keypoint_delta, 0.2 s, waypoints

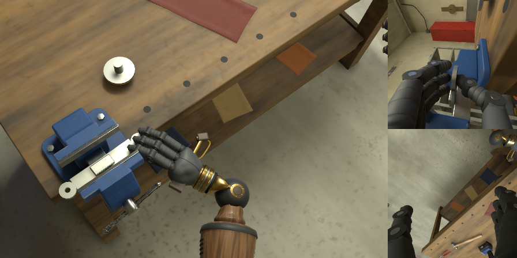R 392 578 409, 0 100 0, -99 0 13, 126, tips 0 -75 145, 23 74 147, 0 74 147, -23 74 147. L -86 955 388, -88 -19 44, -19 98 3, 5, tips 0 13 143, 23 -10 147, 0 -10 147, -23 -10 147. Camera 1020, 3 91 40, 100 -3 0

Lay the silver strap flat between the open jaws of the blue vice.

R500500500 L499500499500504502502496501t500503500i500498500m500498500r500498500
